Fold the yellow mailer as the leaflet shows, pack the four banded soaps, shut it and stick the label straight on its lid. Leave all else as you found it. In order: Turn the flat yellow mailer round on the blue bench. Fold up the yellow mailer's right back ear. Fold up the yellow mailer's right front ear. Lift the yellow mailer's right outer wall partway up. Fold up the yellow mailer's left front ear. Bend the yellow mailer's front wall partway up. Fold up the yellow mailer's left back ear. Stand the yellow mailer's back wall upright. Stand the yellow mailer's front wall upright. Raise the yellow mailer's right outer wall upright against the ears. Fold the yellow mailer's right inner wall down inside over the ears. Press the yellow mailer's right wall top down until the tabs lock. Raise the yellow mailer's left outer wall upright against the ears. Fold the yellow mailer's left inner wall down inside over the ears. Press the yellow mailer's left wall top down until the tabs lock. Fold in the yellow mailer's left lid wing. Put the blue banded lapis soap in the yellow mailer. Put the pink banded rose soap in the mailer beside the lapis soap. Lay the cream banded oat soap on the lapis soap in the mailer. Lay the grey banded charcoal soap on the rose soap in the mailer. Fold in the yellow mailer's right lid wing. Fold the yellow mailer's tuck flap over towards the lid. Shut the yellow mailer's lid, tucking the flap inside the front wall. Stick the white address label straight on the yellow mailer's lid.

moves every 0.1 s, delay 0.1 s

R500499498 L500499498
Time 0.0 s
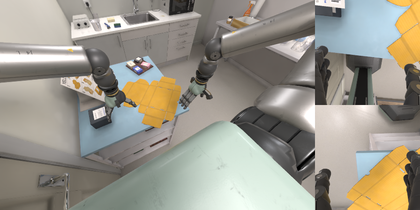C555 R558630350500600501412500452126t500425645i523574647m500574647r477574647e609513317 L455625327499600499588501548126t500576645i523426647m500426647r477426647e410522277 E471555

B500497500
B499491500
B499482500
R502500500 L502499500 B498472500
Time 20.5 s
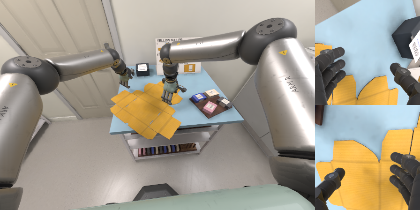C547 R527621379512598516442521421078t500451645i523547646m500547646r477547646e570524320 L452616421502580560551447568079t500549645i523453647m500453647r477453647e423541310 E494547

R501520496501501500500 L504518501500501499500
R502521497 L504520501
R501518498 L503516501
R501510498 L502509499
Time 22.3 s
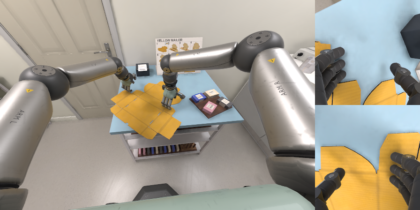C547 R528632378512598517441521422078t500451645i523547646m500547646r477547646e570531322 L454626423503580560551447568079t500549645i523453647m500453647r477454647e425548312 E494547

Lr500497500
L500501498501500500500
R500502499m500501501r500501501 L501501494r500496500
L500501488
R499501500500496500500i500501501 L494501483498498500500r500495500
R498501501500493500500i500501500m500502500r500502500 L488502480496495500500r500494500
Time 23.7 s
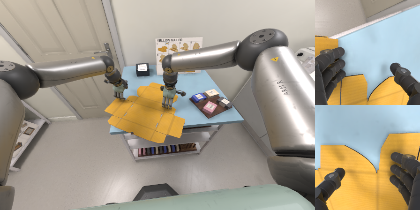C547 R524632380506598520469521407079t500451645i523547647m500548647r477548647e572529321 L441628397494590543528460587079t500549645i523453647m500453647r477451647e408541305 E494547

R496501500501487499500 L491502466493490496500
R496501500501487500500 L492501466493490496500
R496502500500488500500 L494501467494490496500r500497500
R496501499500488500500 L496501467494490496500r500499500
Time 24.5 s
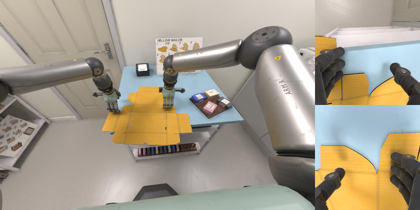C547 R521632380499598520503520402079t500451645i523547647m500548647r477548647e572528321 L436630369496597525496475597078t500549645i523453647m500453647r477449646e393542296 E494547

R498502498500494500500m500499500 L500502484498496498500r500501500
R500502499
Rm500501500
hold
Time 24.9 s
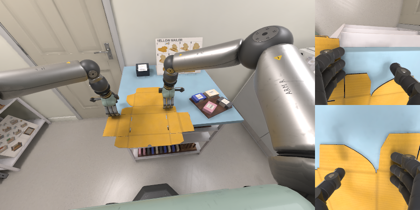C547 R520632380497598520510520403079t500451645i523548647m500548647r477548646e572528321 L436631364498598522490478597078t500549645i523453647m500453647r477453647e391543295 E494547

Rr500500501 L501500499
R500501499501499500500 L501499495500498500500
R500501499501498500500e500506502 L502498491500497500500
R500501499501497500500r500499500e502510503 L502493491500498500500
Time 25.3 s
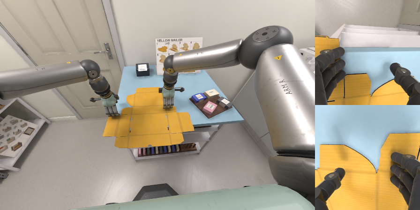C547 R520632380497598520511520403079t500451645i523548647m500548647r477548647e573528321 L436631363498598521488479597078t500549645i523453647m500453647r477453647e391543294 E494547

R500500499501497500500e502507502 L502486493500498500500
R501489498m500499500e503499499 L507481494r500500499e505485501
R503479497499500502500e506492497 L514479493498500500500r500501500e511477503
R509482495494501506500 L528487485496501500500e520476509
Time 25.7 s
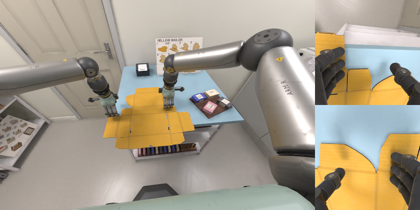C547 R520629380496598520514520403079t500451645i523547647m500548647r477548647e576527320 L438625360497598521486479597079t500549645i523453647m500453647r477452646e392536293 E494547

R515492492490501509500 L541497479495501499500e526483514
R518499491488502511500 L547503477494501499500e530486516
R518501491487502512500 L547504477494501499500e530491516
R518502490486501513500 L546504476494501499500e529498516
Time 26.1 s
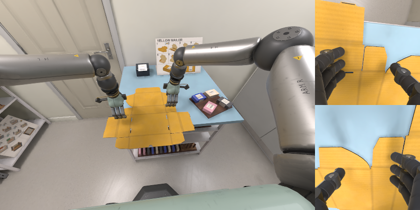C547 R525626377483598505509507401079t500451645i523547647m500548647r477548647e586530319 L455624351498599513487487598079t500549645i523453647m500453647r477453647e403529299 E494547

R517502489486502513500 L546504476494501499500
R517501489487502512500 L546504476494501499500
R517501490487502512500 L545504476494501499500e534500514
R517502490486502513500 L537506480495501499500e532495510
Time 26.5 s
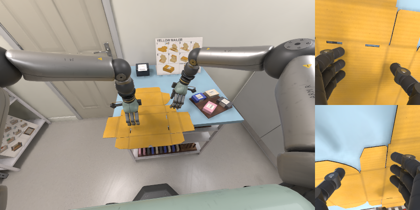C547 R533627372464592486507488401079t500451645i523547647m500548647r477548647e595536317 L476626341499600504488496599079t500549645i523453647m500453647r477453647e417529305 E494547

R517502489486502512500 L527509486496501499500e524498507
R516502489487501512500 L515512491e514506506
R514502491489501511500 L505513496
R508501494493501506500 L499514498
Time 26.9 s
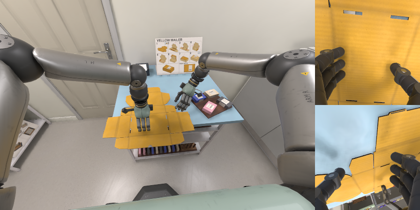C547 R539628368448580470509470405079t500451645i523547647m500548647r477548647e598542317 L485631335499600500489500599079t500549645i523453647m500453647r477453647e423530308 E494547

L498514499
L499508498
hold
hold
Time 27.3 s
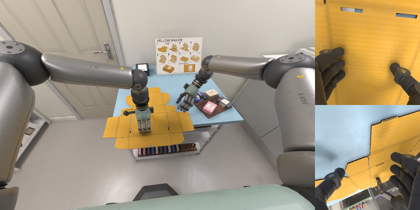C547 R541628367445577467510467406079t500451645i523547647m500548647r477548647e598543318 L486634336500600499489501599079t500550645i523453646m500453646r477453647e424532309 E494547

Li500499500m500499500r500499500
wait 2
Lt500500501
R498499500 Li500499501m500499501
Lt500499501
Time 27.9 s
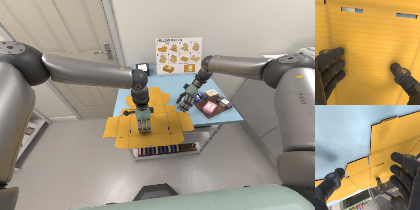C547 R541628367445577467510467406079t500451645i523547647m500548647r477548647e598542317 L486634336500600499489501599079t500550645i523453646m500453646r477453646e424532309 E494547

R499499499
Lm500498501
Li500498501
L499507498504500500500
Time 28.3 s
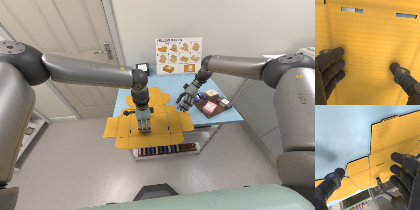C547 R541628367445577467510467406079t500451645i523547647m500548647r477548647e597542318 L486634336500600499489501599079t500549645i523453646m500453647r477452646e424532309 E494547

R499499498500501500500 L499508497510500501500
L499508496514500501500
R498500498499501501500 L499507495516500501500t500501500i500499501
R495501496 L499508496516500501500
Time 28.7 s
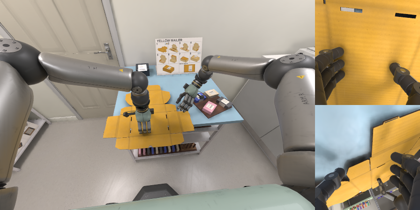C547 R541628367444577468509467406079t500451645i523547647m500548647r477548647e598543318 L486633336498599513490487599079t500549645i523452646m500452647r477452646e423530309 E494547

R491501492 L499508497513500500500
R485501487 L499509499509500500500
R480502482
R482500484501500500500 L499510502499500499500
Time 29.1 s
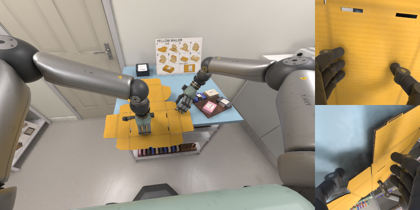C547 R536629363444576467508466406079t500451645i523547647m500548647r477548647e602545316 L486632335496596527490473596079t500549645i523453647m500453647r477452646e424529309 E494547

R490497492502500501500 L498512503492500498500
R495494498502500502500 L498513504487500498500
R497493500502501502500 L498513504486500498500
R491489499504500500500 L498513502488500498500
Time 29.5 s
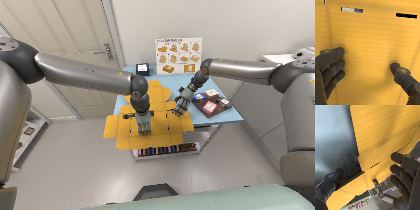C547 R532627360442576470509468405079t500450645i523547647m500548647r477548647e606545314 L486633336498599511490489599079t500549645i523453647m500453647r477452646e423532309 E494547

R479483496507499497500 L498512501492500498500m500498500
R467483495507498494500 L499511499496500499500r500501500
R460489495504497490500 Lt500501500
R460501496502497489500t500501500
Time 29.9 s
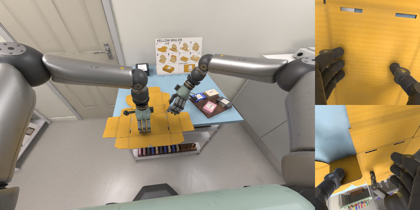C547 R521622358448581475508476403079t500450645i523547647m500548647r477548647e600540316 L485634336499600499489501599079t500549645i523452647m500452646r477452646e424533310 E494547

R462513497501497489500
R470521497501497490500 L499510498
R481523498501498493500 Li500498501
R491518498501499496500
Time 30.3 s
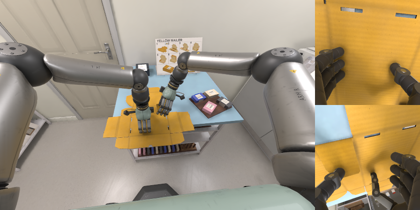C547 R509626357461588474509476403079t500451645i523547647m500548647r477548647e586540321 L486634336499600499489501599079t500549645i523452647m500452646r477452646e424533309 E494547

R497509499
Lm500498501r500501501
Lt500501500
Rt500498501
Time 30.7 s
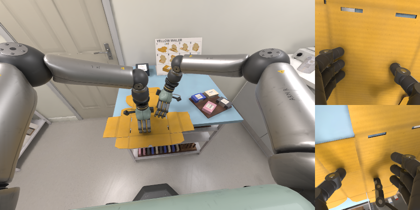C547 R506630358464590477508478403077t500453644i523547647m500548647r477548647e583541323 L486634337499600499489501599079t500549645i523453647m500453647r477452646e424533310 E494547

R500496497t500497501 L499510498
R501479497501500501500
R507464497503500503500t500498501e518481491
R517458495502500506500t500499500e529480486
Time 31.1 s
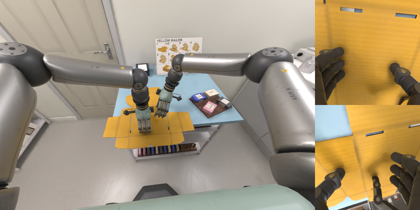C547 R507624357463590478508480402079t500450645i523547647m500548647r477548647e588536320 L486634336500600498489501599079t500549645i523452647m500452647r477452647e424533309 E494547

R525466487501501508500t500501500 L498511497t500502501r500502500
R529483476499502508500
R531495468497502507500
R532500463496501507500 Li500498500m500498500
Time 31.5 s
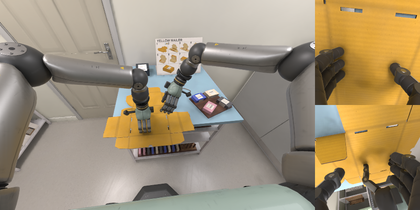C547 R518613350453586480508482402079t500450645i523547647m500548647r477548647e608536311 L486634336499600499489501599079t500549645i523452647m500452647r477452647e424533310 E494547

R532501461496501507500
R532502461496501507500 Lt500502500
R530504461497501507500
R528508462497501506500e536514461
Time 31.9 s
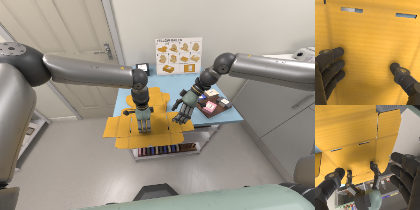C547 R532613333444580477508478403079t500451645i523547647m500548647r477548647e628543294 L486634337500600499489501599079t500549645i523452646m500452647r477452647e423533310 E494547

R526513461496501506500e531515461
R522518460496501506500e525517462
R519523462497501506500
R518526464498501506500
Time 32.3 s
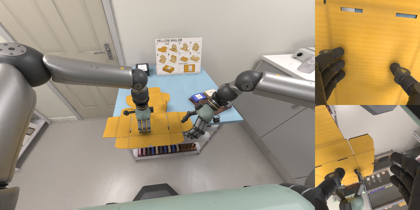C547 R543620315436573475508474404079t500451645i523547647m500548647r477548647e641551276 L485634337500600499489501599079t500549645i523452646m500452646r477452647e423533310 E494547

R513532472500501506500
R507540485502501505500
R498540493503502505500
R488532497503502505500
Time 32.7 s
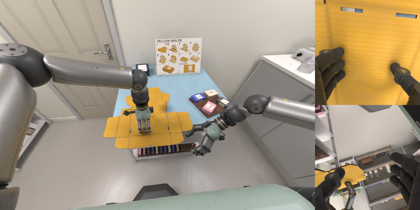C547 R547636306429567477509476403079t500451645i523547647m500547647r477548647e644557269 L485634337500600499489501599079t500549645i523453646m500453646r477452647e423533310 E494547

R481519497502501504500
R476501498500501503500
R479484498497500501500
R488470500494500498500 Li500498501
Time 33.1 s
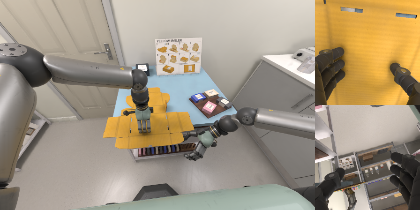C547 R540642304425563479509478403079t500451645i523547647m500547647r477548647e642559272 L485634337500600499489501599079t500549645i523452646m500452646r477452647e423533310 E494547

R492462502491499495500e495486511
R490462502489498493500e490483520
R484466502490497492500e486484527
R475473500494496491500t500500499e480483534
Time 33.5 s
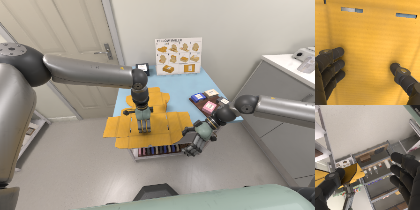C547 R535625305431565469508464407079t500451645i523547647m500547647r477548647e638552281 L485634337500600499489501599079t500549645i523452646m500452646r477452647e423533310 E494547

R467483498498495490500
R463493497500495489500
R462504497501495489500
R466515497501496491500 Lt500502501
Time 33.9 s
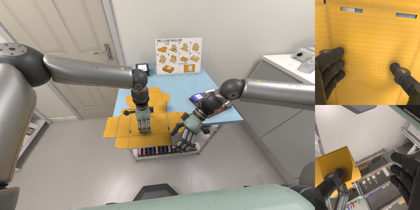C547 R521620304444574462508459409079t500451644i523547647m500547647r477548647e625546299 L485634337500600499489501599079t500549645i523452646m500452646r477452647e424533310 E494547

R473521497501497493500
R483522498501497495500e472502522 Lr500502500
R491517499501498496500 Le500504501
R497508500t500500501 Lt500503500
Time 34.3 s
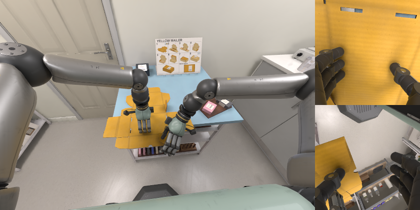C547 R512628303454580460508459409078t500451644i523547647m500547647r477548647e612545310 L486633337499600499489501599079t500549645i523452646m500452647r477452647e424532310 E494547

hold
Rt500498501
Rt500497501
R500494501499500501500
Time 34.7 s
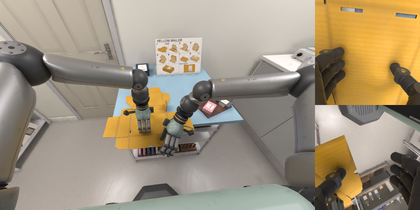C547 R511629303455580461508460409077t500453645i523547647m500547647r477548647e612546310 L486634337499600499489501599079t500549645i523453647m500453646r477453646e424532310 E494547

R501478503498501502500
R505464507498502503500t500497500
R515459510497502505500
R527465512498502506500t500500499
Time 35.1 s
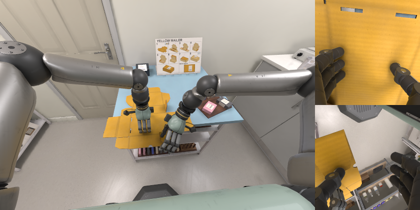C547 R513618305451578461508459409079t500450646i523547647m500547647r477548647e619542304 L486634337499600499489501599079t500549645i523452646m500452646r477453646e424532310 E494547

R538481512502503507500
R545496511506503507500 Lr500501501
R549506509509502508500
R549511510510501508500 Li500497501
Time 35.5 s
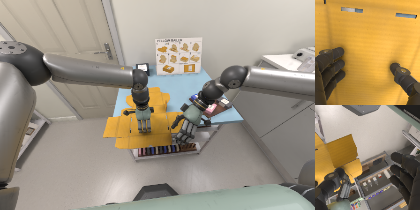C547 R528611310443574465508463408079t500450645i523547647m500547647r477548647e631544291 L486634337499600499489501599079t500549645i523453647m500453646r477453646e424532310 E494547

R547517510511501507500
R544522509512501506500
R541529508513500506500
R537534508513499506500 Lt500503500
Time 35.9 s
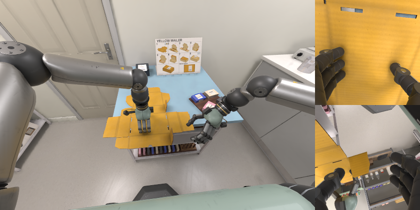C547 R551620315433571481510482402079t500450645i523547647m500547647r477548647e644553267 L485634337500600499489501599079t500549645i523453647m500453647r477453647e424533310 E494547

R535537508514499506500
R529538507513499505500
R517540505510499504500
R501537504506500503500 Lr500500501
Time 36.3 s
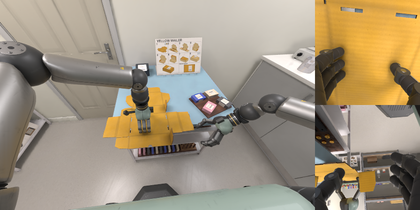C547 R565637318427568493512503401079t500450645i523547647m500547647r477548647e646557259 L485634337500600499489501599079t500549645i523453647m500452647r477453647e423533310 E494547

R482525502503500501500 Lr500499500
R473509500502500500500 Lr500499500
R476487499
R483470499500500499500 Lt500503500
